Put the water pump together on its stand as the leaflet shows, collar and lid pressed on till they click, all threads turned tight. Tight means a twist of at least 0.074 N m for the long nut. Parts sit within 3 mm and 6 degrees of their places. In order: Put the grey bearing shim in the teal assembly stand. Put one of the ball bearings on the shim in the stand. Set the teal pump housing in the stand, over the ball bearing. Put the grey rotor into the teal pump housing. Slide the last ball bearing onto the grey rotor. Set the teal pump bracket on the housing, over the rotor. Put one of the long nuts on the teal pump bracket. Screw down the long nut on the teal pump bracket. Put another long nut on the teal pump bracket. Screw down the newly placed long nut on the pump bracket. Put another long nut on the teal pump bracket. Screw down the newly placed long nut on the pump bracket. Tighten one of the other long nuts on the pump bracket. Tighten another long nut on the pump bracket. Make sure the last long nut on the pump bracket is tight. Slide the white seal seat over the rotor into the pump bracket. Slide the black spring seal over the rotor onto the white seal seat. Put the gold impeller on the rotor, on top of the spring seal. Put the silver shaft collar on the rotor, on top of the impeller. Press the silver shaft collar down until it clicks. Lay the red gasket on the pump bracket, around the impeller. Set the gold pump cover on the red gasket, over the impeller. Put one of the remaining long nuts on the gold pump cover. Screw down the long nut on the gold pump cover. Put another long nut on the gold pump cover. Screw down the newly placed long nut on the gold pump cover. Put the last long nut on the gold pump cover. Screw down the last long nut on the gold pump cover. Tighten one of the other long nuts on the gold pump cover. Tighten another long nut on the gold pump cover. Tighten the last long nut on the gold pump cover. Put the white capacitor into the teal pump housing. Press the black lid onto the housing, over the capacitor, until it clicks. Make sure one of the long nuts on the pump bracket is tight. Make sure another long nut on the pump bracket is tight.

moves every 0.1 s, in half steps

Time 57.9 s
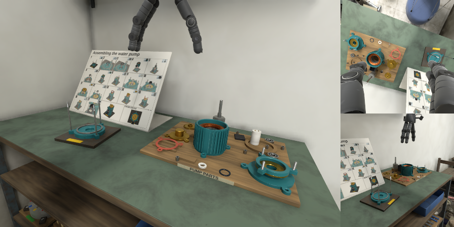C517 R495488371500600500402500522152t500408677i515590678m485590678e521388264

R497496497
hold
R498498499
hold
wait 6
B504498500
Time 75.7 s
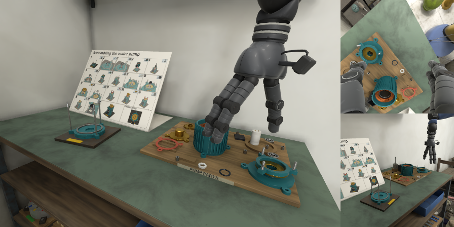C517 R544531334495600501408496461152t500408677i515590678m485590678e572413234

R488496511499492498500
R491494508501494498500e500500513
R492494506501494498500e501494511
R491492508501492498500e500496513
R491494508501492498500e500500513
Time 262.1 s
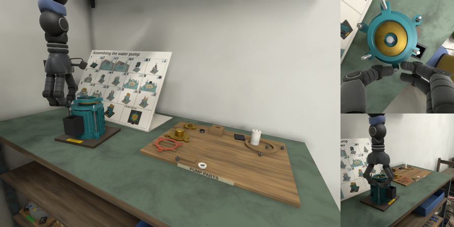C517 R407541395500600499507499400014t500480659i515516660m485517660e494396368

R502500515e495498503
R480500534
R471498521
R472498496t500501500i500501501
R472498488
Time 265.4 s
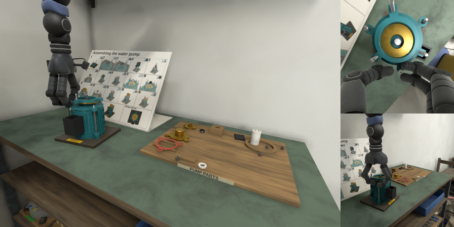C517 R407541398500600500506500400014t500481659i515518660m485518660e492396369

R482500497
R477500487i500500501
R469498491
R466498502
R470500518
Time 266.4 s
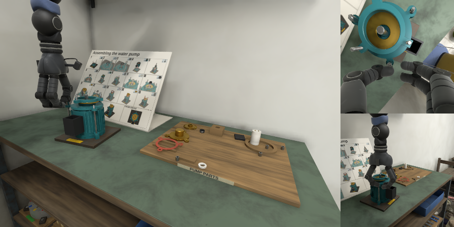C517 R404541391499600500507500400012t500482658i515517660m485518660e491396369

R518498522
R528498517
R531500501
R517500505
R498500527
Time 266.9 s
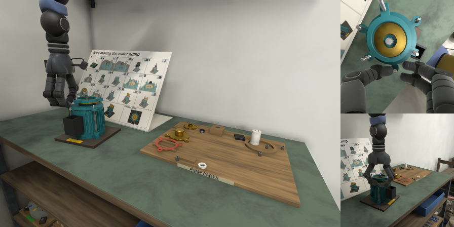C517 R407541395500600500506500400018t500480659i515522661m485518660e494396368

R487500531t500502499i500496499
R481500513t500501500i500492497
R480500496i500490496
R473498494i500491496
R467496505e471500512
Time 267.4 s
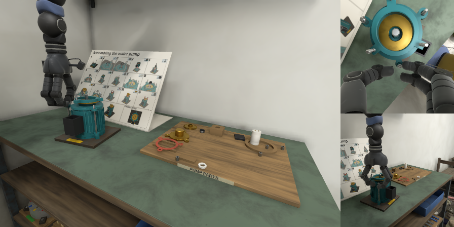C517 R403541397500600500506500400015t500481659i515520661m485518660e490397370

R469496520i500492497
R487496500
R514498452i500488495
R530498442i500491496
R520496481i500499499
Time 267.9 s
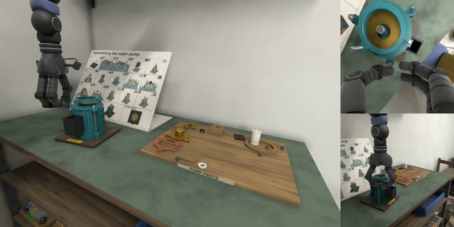C517 R404541391500600500506500400011t500481659i515512658m485518660e491397369

R512496516i500504502
R518498522i500505502
R528498517i500504502
R531500501
R517500505
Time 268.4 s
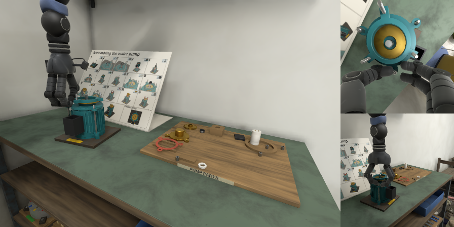C517 R409541394500600500507500400015t500480659i515517660m485518660e495396367

R490500526e485500508
R473500529t500501499
R471500508i500501501
R474498490
R469498491i500501501
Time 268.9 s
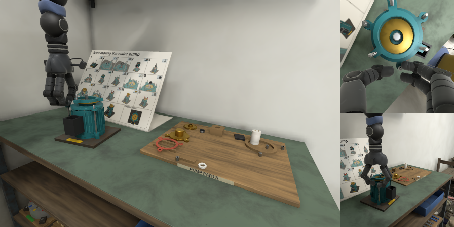C517 R404541397500600500506500400014t500481658i515518660m485518660e490396369

R468498503t500500501
R470500518
R485500500
R513500450i500495500
R528500440i500498500e539498482
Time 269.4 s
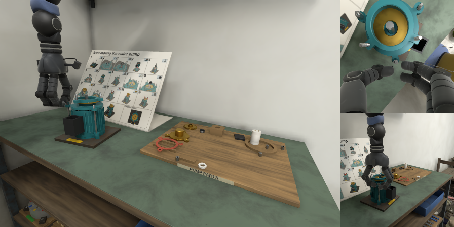C517 R403541392500600500506500400014t500481659i515517661m485518660e489397370

R521498479
R512496516
R518498522t500500499
R525498522t500498500
R518498516
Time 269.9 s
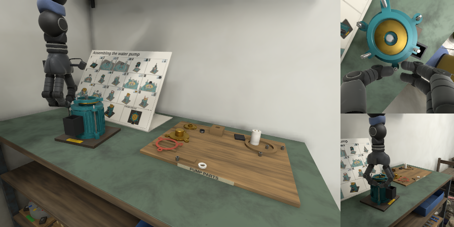C517 R406541394500600500507500400014t500481658i515517660m485518660e493396368

R508498509
R505498506
Ri500498499
hold
Ri500497498
R503500509i500496498
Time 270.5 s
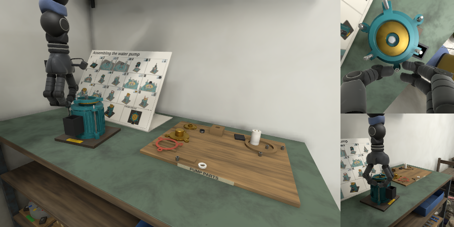C517 R406541396500600500506500400015t500481658i515520661m485518660e493396368

R502500521
R496500520i500494498
R490500505i500490497
R483500495i500488496
R474498496i500490496
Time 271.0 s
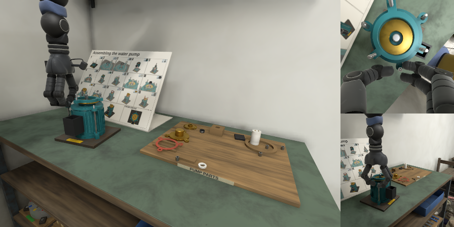C517 R405541397500600499506499400015t500481658i515520661m485518660e491397369

R467496507i500491496
R469496520i500491496
R485498502i500489495
R512498453e524498488
R527498445i500487493e539494482
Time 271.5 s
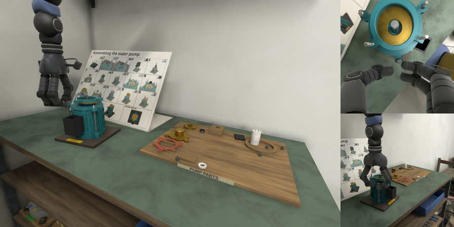C517 R402541394500600500506500400012t500481658i515514659m485518660e489397370

R520496483i500499499e522496490
R512496516i500505503
R520496523i500507504
R531496515
R539496508t500497501
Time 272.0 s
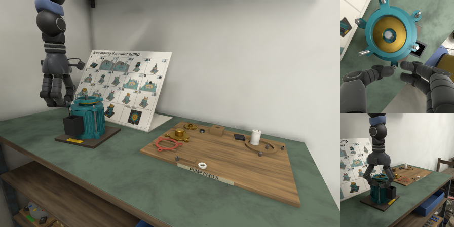C517 R406541394500600500507500400014t500480659i515516660m485518660e493396368

R519500508
R490500526t500501500
R471500529
R469500507i500502501
R473498494
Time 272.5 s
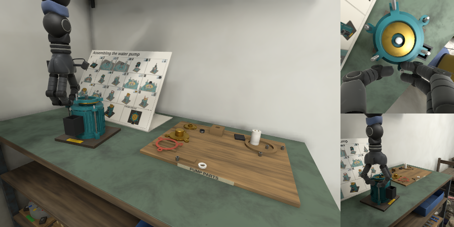C517 R406541398500600499506499400014t500480659i515517659m485518660e491396369

R471498491
R468498503
R466498517
R484500499i500498501
R513502450i500495500e529498488
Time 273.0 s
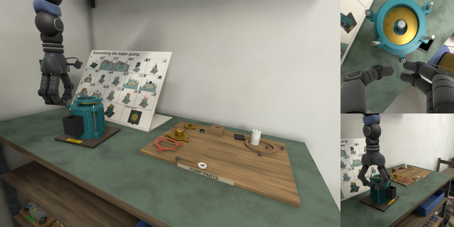C517 R400541398500600500506500400016t500480659i515520661m485518660e487397371

R528500440i500496500
R521498479
R514498515t500501500i500500499
R520498523
R532496518
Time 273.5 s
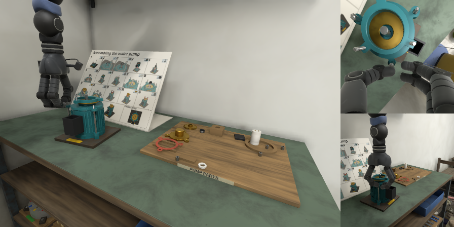C517 R404541393500600500507500400011t500484658i515517660m485518660e492397369

R538496507t500497501
R534500504t500499500
R507500506
R487500509t500501500
R485498508t500501500i500500501
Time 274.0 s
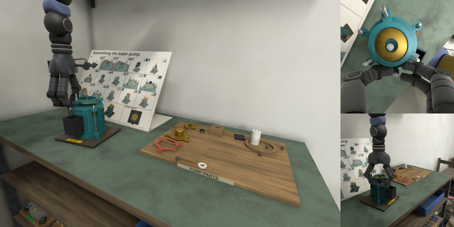C517 R409541395500600500506500400014t500481658i515517659m485518660e494396368

hold
hold
hold
R492500512
R485500523
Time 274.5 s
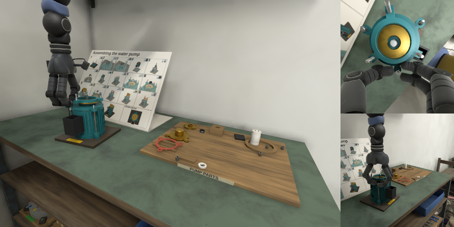C517 R407541397500600500506500400014t500481658i515517660m485518660e493396368

R481500509i500501501
R478498491
R470498487
R462498495e478502510
R460498509i500501502
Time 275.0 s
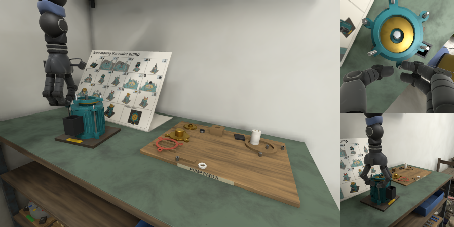C517 R404541397500600500507500400015t500481659i515519660m485518660e489397370

R467498513
R497500476i500496501
R526502435i500497500
R528498454
R516496501i500500499
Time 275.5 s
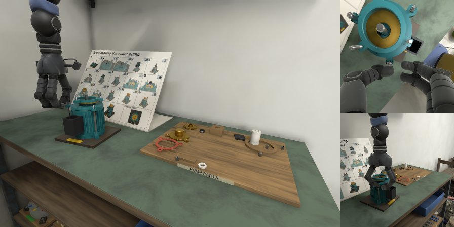C517 R403541391500600500506500400014t500481659i515518661m485518660e491397369

R512496522i500500499
R519498520
R527500508
R530498503e517494491
R508498515t500501500
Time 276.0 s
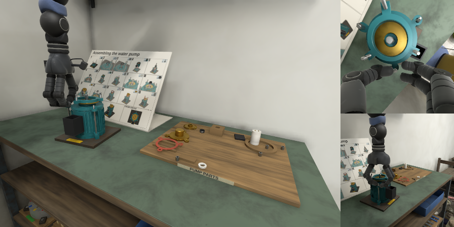C517 R407541395499600500507500400016t500479659i515519661m485518660e494396368

R492500533
R482500524i500495498
R480500503i500491496
R477498493i500491496
R469496499i500492497
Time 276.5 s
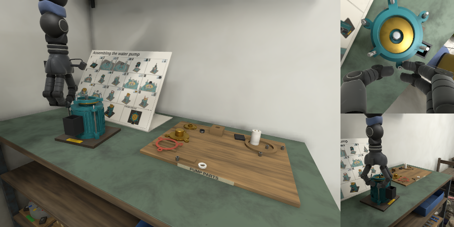C517 R404541397500600499506499400015t500481659i515521661m485518660e490397370

R469496514i500492497
R475496515
R499496477i500489495
R524498438i500489495e536498484
R527498458i500496498e534496485
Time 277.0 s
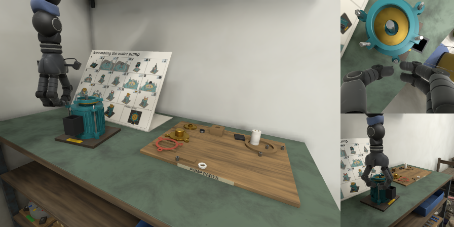C517 R402541392500600500506500400012t500481659i515513658m485518660e490397370

R514496502i500503501e514498494
R512498522i500505502e502500499
R519498520
R527500508
R531500501
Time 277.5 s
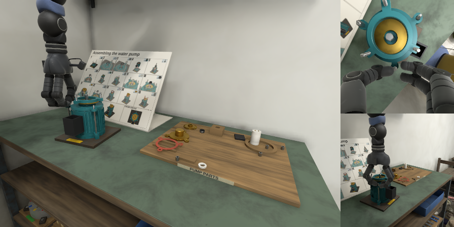C517 R407541395500600500507500400014t500480659i515517659m485518660e493396368

R510498503
R491498510
R485500510
hold
Ri500501501
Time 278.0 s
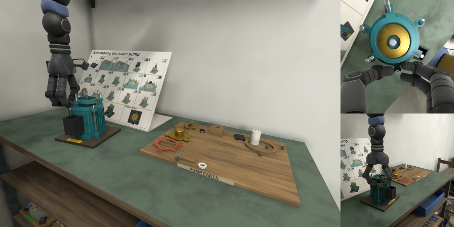C517 R407541396500600500506500400014t500481659i515517659m485518660e493396368

R498498499
hold
hold
Ri500501501
hold
hold
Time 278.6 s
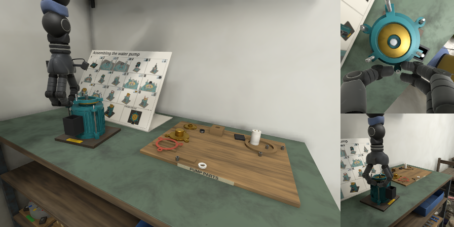C517 R407541396500600500506500400014t500481659i515517660m485518660e493396368

hold
Ri500502501
hold
hold
hold
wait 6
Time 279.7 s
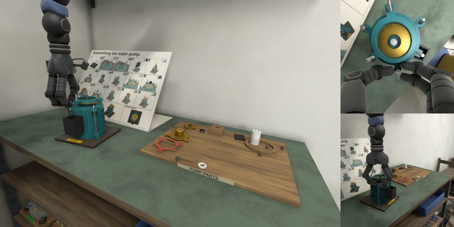C517 R407541396500600500506500400014t500481659i515518660m485518660e493396368

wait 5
Ri500501502
hold
hold
Ri500501501
hold
Ri500501501
R496498507
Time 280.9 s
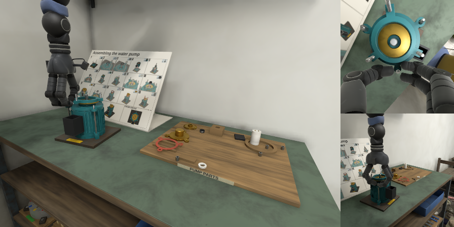C517 R407541396500600500506500400014t500481659i515518660m485518660e493396368

R492498519
R486498513
R481498494
R475498486
R465498490
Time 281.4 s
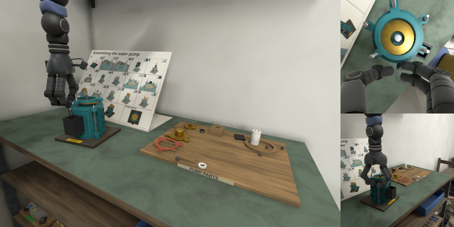C517 R406541398500600500506500400013t500481659i515517660m485518660e491396369

R460496503
R459496517i500501501
R476498489e491502503
R515502442i500494499
R529498444i500497499
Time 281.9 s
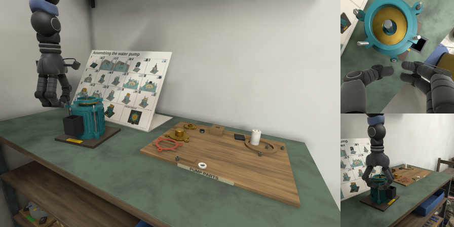C517 R402541392500600500507500400014t500481659i515518661m485518660e489397370

R522496490i500499499
R515498519
R517500522
R526500512
R534498504
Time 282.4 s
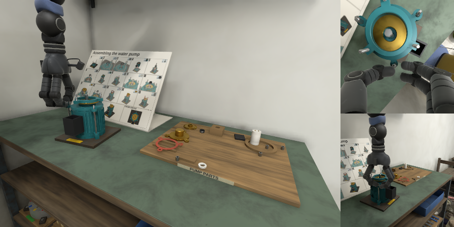C517 R404541394499600500508500400012t500483658i515517660m485518660e492397369

R531498507t500497501
R521500514
R499498510
hold
hold
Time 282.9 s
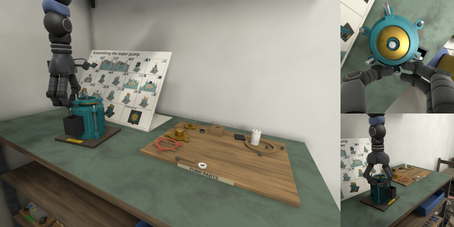C517 R408541396500600500506500400015t500480659i515517660m485518660e494396368

R492498500t500501500
hold
R495498509
R491498522
R485498514
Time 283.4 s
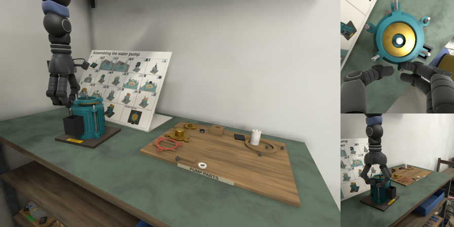C517 R407541399500600500506500400014t500481659i515518660m485518660e492397369

R479498494e483502508
R471496485e483500508
R463496491i500499500e478504510
R455496503
R449494516
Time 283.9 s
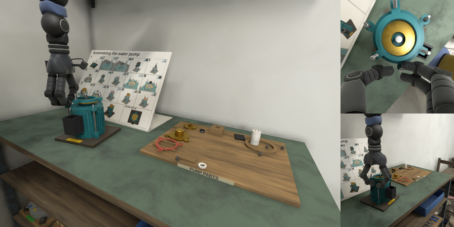C517 R405541399501600500507500400015t500481659i515520660m485518660e489396370

R463496485
R487498438
R501500442i500499501
R514498489
R518498518
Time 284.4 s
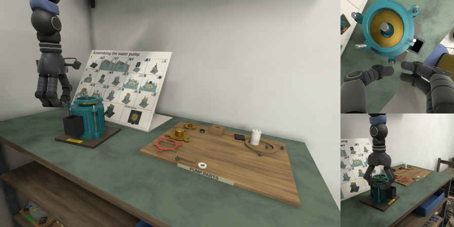C517 R403541393500600500507500400013t500481659i515517660m485518660e491397370

R522500519i500501500
R522500509i500501500e512496493
R522498496
R511496499
R501498511i500498499
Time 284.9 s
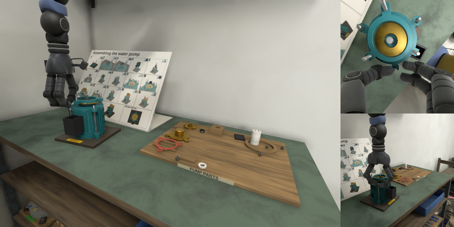C517 R407541395500600500506500400017t500480659i515521662m485518660e494396368

R496500513
Rt500501499i500494498
Ri500493497
R501498502i500492497
Ri500491496
Ri500490496
Ri500489495
Ri500489495
Ri500488494
Ri500488494
Ri500488494
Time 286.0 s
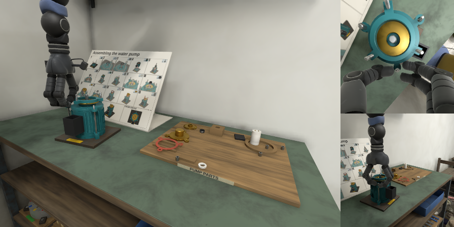C517 R406541396500600500506500400015t500481658i515520661m485518660e493396368

Ri500488494
Ri500487493
hold
Ri500487493
hold
Rm500499500
R499494502501482498500i500495498
R494494500501458498500t500503499m500497499
R492494498500442500500t500506497i500493496m500495498
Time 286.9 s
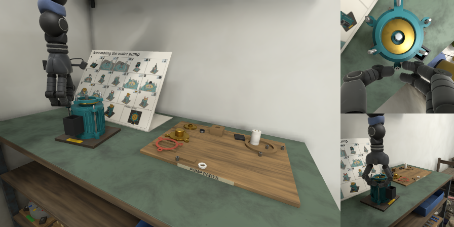C517 R405541395500600500525500403012t500483658i515519661m485516659e491395369

R497494497500438500500t500508496i500491495m500494497e489476503
R501496498500454500500t500504498i500492496m500496498
R499500498500480500500t500503499i500496499m500497499
Rt500503499i500496499
R497500497500502500500
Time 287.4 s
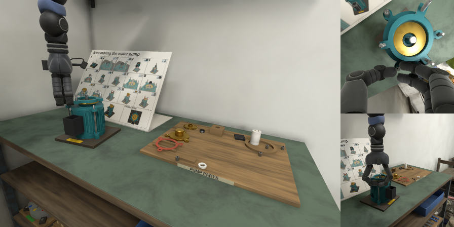C517 R406541396500600500549500413002t500487656i515513658m485510657e489392370

R496500499500528500500t500504499i500496499m500498500
R496500501500568500500i500495499e511526497
R493500502501592498500t500505498i500494498m500497500
R493500502501598498500t500505498i500494498
R493500502500588500500t500503499i500496499m500499500
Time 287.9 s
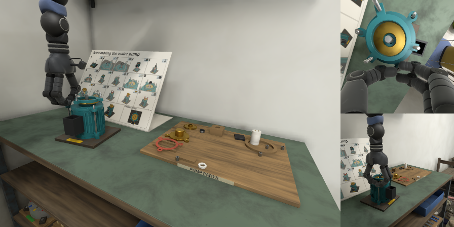C517 R406541397500600499483500401000t500489656i515512659m485507657e492398369

R491500502502550501500t500501500i500499500m500501500
R490498499t500499500i500502500m500503500
Rt500498500m500503500
R490496499500486500500e498492501
R490496497500448500500e488478505
